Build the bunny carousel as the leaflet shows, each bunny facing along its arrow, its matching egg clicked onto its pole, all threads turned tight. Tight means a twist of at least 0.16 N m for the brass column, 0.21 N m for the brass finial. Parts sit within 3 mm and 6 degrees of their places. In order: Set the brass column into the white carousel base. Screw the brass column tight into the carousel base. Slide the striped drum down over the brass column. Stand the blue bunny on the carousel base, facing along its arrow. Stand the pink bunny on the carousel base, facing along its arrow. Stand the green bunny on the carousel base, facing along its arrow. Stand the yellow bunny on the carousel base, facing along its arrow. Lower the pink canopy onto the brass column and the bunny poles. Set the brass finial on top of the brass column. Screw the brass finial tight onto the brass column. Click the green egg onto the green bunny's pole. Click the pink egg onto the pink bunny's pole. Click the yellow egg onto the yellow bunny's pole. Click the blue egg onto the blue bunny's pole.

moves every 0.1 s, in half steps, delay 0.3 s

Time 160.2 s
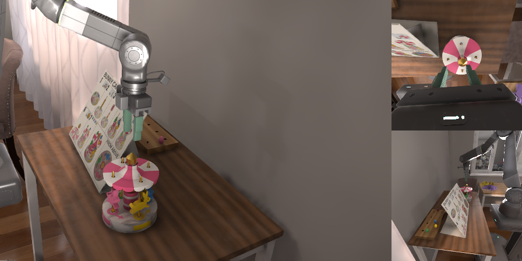C527 R468628490499600499561500421045e387530503

R484492618497462503497
R484496618499462502497
R484496618499464502500
R484496618499464502500
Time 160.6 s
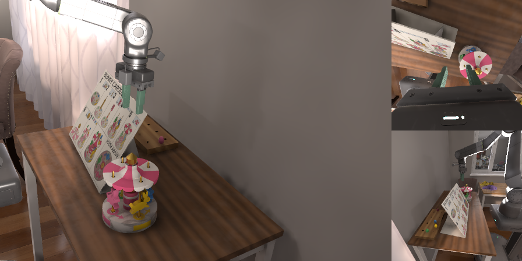C527 R464622514498600497579500439045e381528510

R482498617499464502500
R484498618499464502500
R485498617499462502500
R485498617497462500500
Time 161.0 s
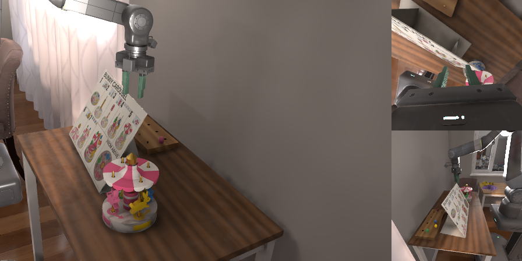C527 R461621540498600494593500463042e380528518

R485496617498464499500
R482496617499464502500
R484496615499464502500
R485498617498464499500
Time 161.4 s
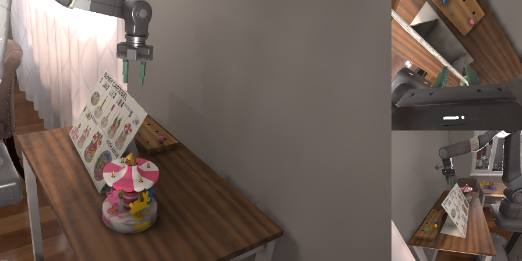C527 R458621566499600491600500490042e381531528

R485498617498464499500
R485498617498462499500
R486500615498462499500
R485508614498464499500
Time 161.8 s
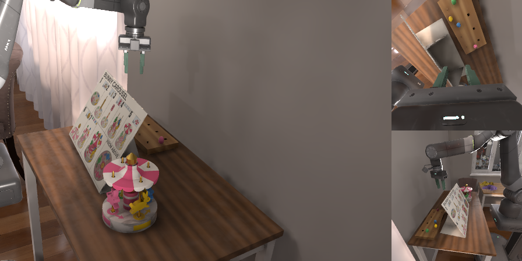C527 R455621592502599489598500517042e384536541

R486518612498466499497
R488536601498468499500
R490552582498474499500
R493570556500482500500
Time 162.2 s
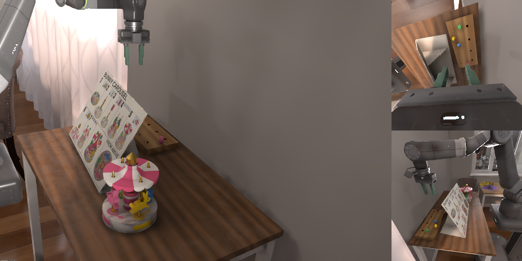C527 R452622617506599488590500544042e385545557

R496584533500488500500
R497592513
R499594502
R500594497503500500500
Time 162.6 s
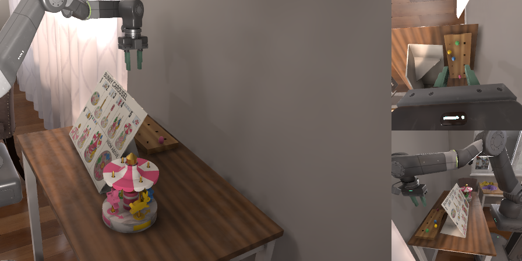C527 R450635633508599488581501559039e387557570

R500596497
R500596497
R498592496
R498578496
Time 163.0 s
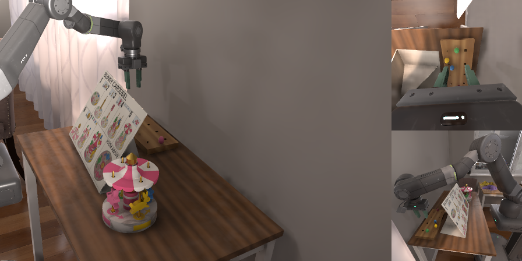C527 R450656635508599488580500560039e389563575

R500560497
R500538497
R500522497
R500508497
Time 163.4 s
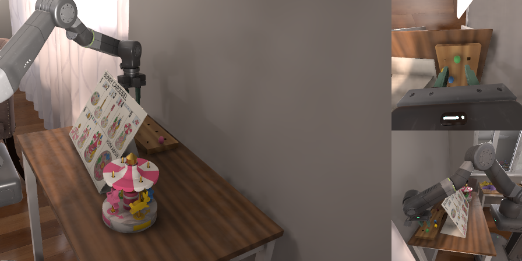C527 R450675635508599488580500560039e392570580

hold
hold
hold
hold
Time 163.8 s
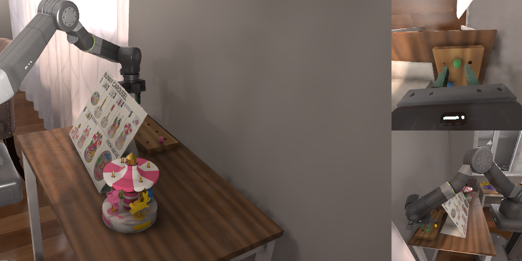C527 R450679635508599489580500560039e393573582

R501498496
hold
R501496496
hold
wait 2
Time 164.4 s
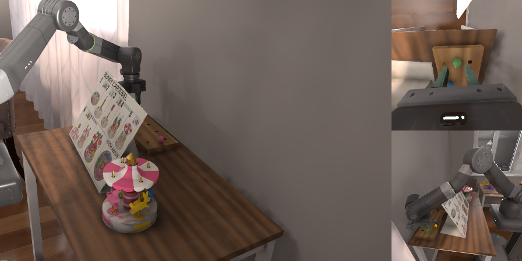C527 R450679634508599489580500560039e393573582

R500514497
R500530497
R501536498
R501532498
R500524497
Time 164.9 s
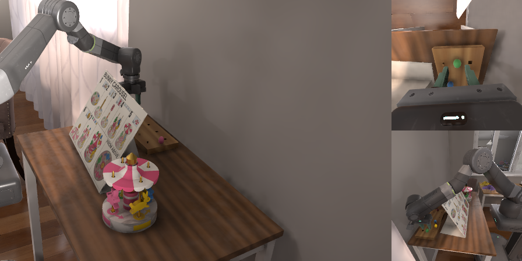C527 R450681634508599489580500560039e393574582

R498514496
hold
R498500499
hold
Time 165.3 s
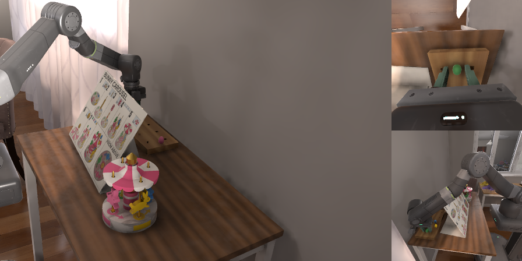C527 R451688634508599489580500560039e394578584

hold
R500498497500500500461
hold
hold
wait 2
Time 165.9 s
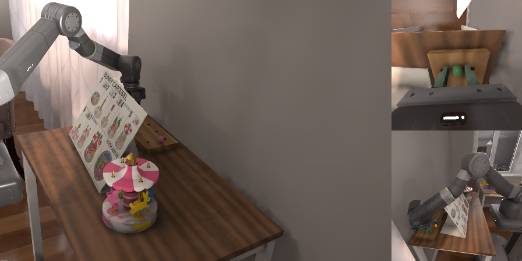C527 R450688634508599488580500560039e394578584

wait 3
R500470497
R500438497
R500406497
R498388499
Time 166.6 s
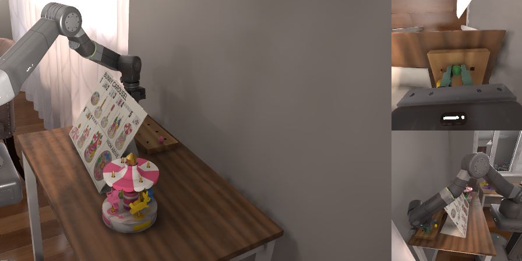C527 R450688634508599488580500560021e394578584

R498378499
R500376497
R501378493
R501380486
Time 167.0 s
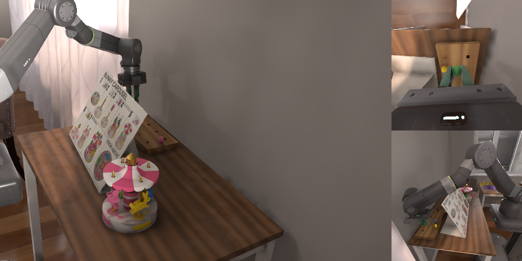C527 R450667634509599489580500560021e392569579

R503390458
R503404430
R506426404500502500500
R509446391
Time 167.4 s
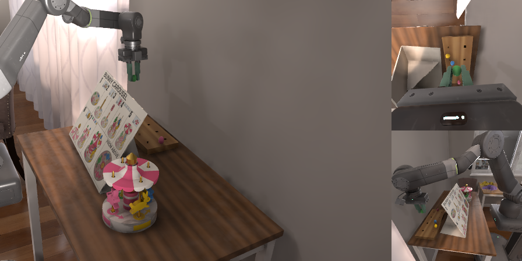C527 R451641632509599489580500560021e388559572

R509462384
R507472380
R507480377
R507482377
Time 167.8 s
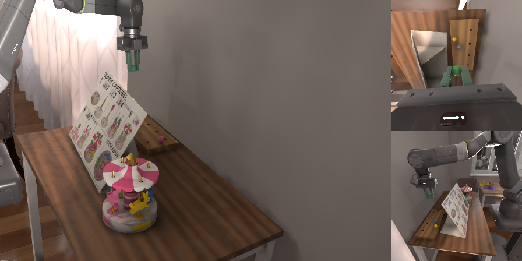C527 R452627612508599489581500559021e385545557

R509484378
R509484378498502499500
R509484378
R507482377
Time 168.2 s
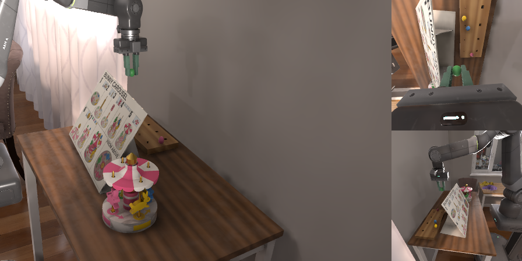C527 R454623586508599489580500559021e381535541

R507482377
R506484379499502502500
R507484380
R507484380
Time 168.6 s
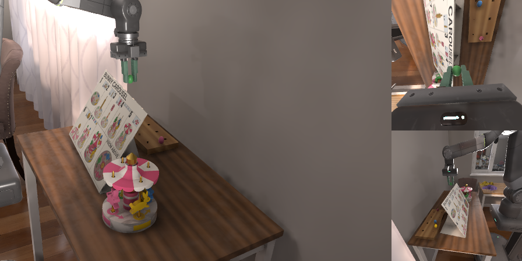C527 R456619559509599489581499559021e376529526

R509484378
R509486378
R509492378
R507500380498502499500
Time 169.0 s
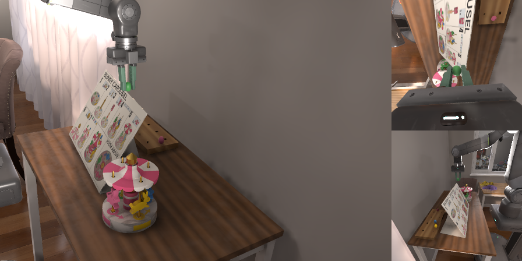C527 R458616533508599489581500558021e371526516

R507520390
R506540404
R505562430
R504580454
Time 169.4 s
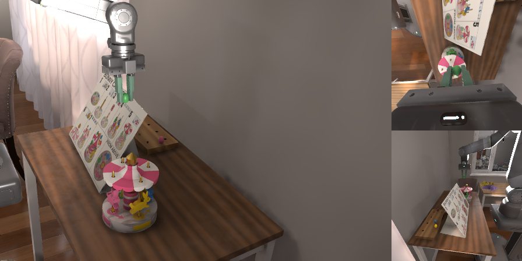C527 R460616507508599489582500557021e369525508

R502590478
R499588494
R499570502
R497550503
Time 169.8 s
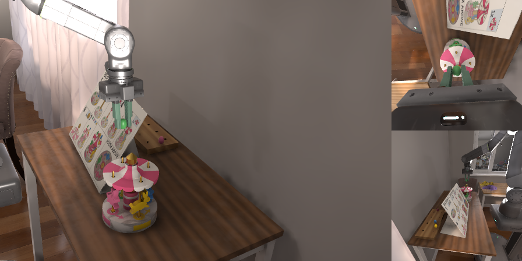C527 R461630493508599488582500557021e375526506

R499532502
R497520500
R497508500
hold
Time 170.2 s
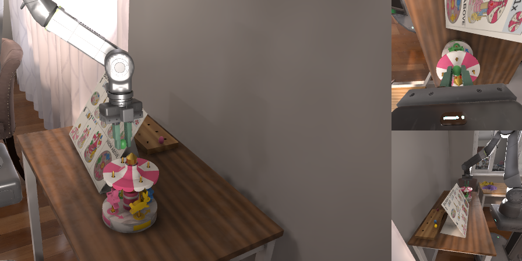C527 R461644493508599488582500557021e384529507

hold
hold
hold
R499500502
R497500503
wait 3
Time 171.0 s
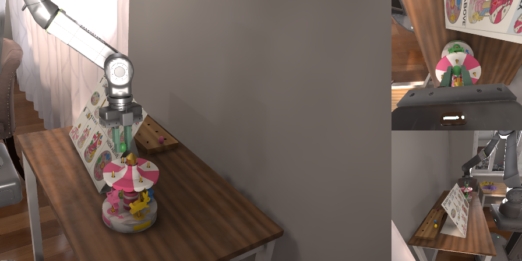C527 R461646493508599488582500557021e386529507

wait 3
R499502502
R499508502
R499516502
R498520499
R498520499
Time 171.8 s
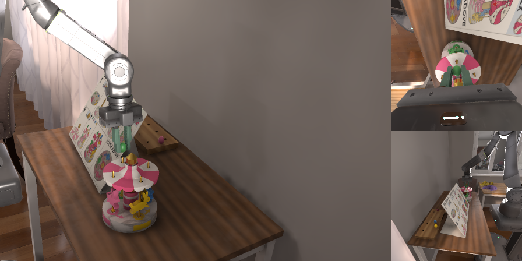C527 R461647494508599488582500557021e386529507

R497520500
R497520500
R499516502
hold
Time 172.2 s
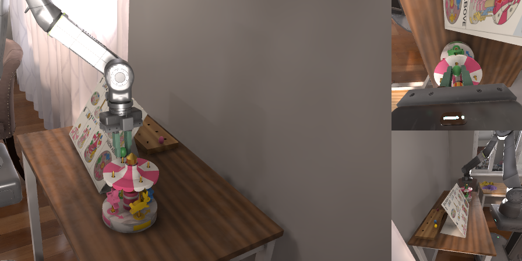C527 R461651494508599488582500557021e388530508

R497500500
hold
hold
R500504500
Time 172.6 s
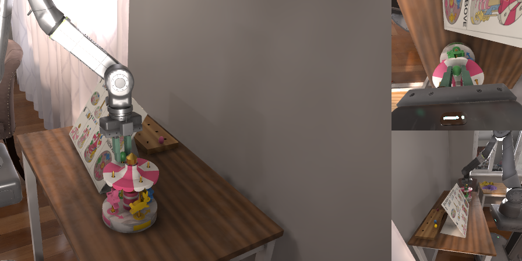C527 R461654494508599488582500557021e391531508

R501508498
hold
hold
hold
R497498500
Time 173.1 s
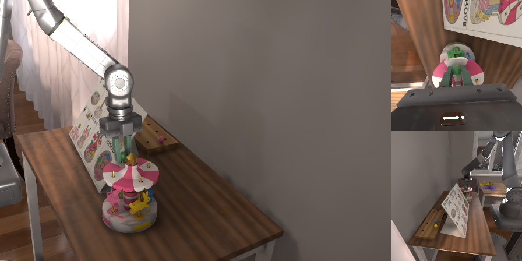C527 R461654494508599488582500557021e391532508

R497488500
R499484502
R499484502
hold
hold
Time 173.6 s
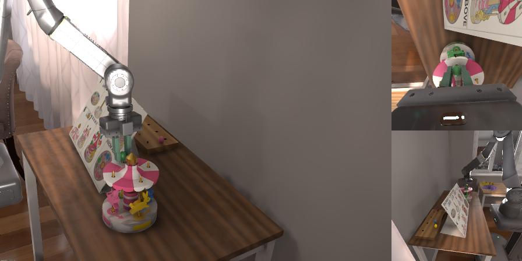C527 R461653493508599488582500557021e390531508

hold
R497506500
R497510500
R498508499
hold
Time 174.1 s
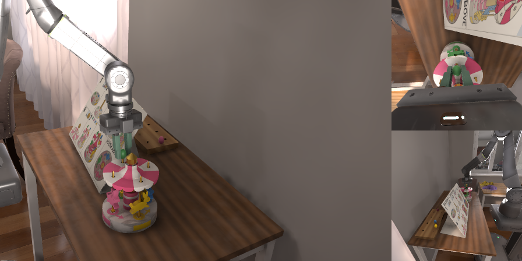C527 R461652494508599488582500557021e389531508

hold
hold
R499498502500500500513
hold
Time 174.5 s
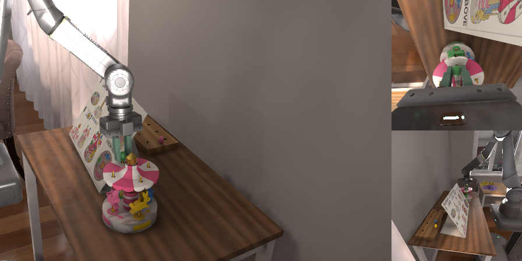C527 R461654493508599488582500557021e391531508

hold
R497498500
hold
hold
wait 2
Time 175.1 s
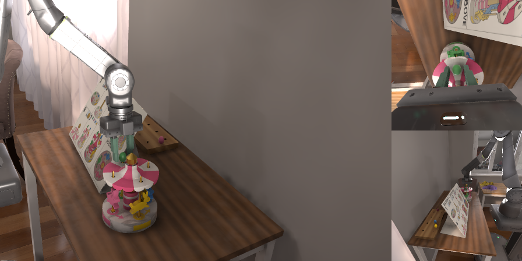C527 R461653494508599488582500557034e391531508

R497472500
R502446504
R519430518500494500500
R542434537502488501500
R569462558503484503500
R587494573503480503503
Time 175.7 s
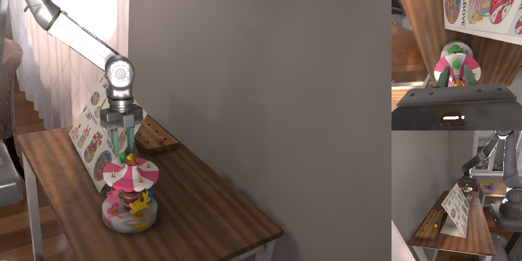C527 R462646494508599488582500558034e387530507

R594516578503476503500
R592526580503476503500
R584534584503476503500
R573538590503476503500
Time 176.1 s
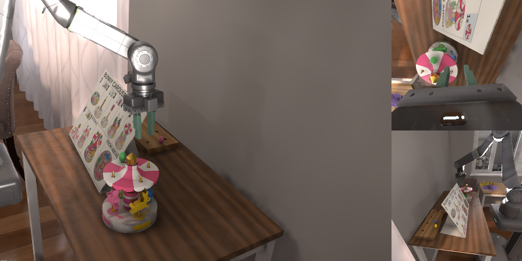C527 R478640507508599491573500568034e392532511

R556538602505474504500
R538538608505472504500
R516538613503474503500
R495538617503474503503
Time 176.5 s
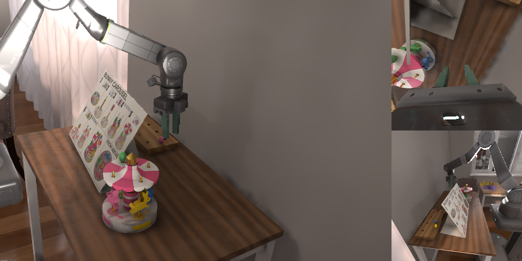C527 R496648526506600494560501580037e409544520

R475536616503474503500
R464534615503476503500
R456536611503478503500
R454540607503478503500
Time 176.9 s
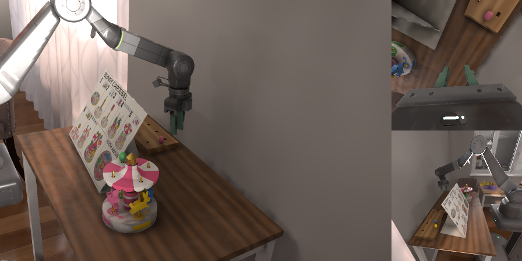C527 R498656551504600497542501591037e416553532

R456548598502480504500
R465552585502484504500
R476554558502488501500
R485552531502492501500
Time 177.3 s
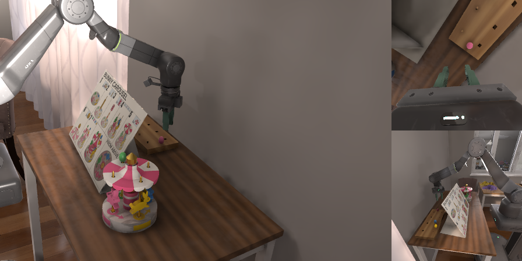C527 R489665575502600499526500597040e415557545

R491538511
R496524502
R498508499
hold
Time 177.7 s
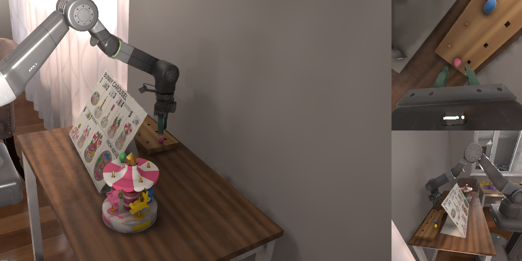C527 R485677586500600500518501598040e415564554

hold
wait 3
R500498497
hold
hold
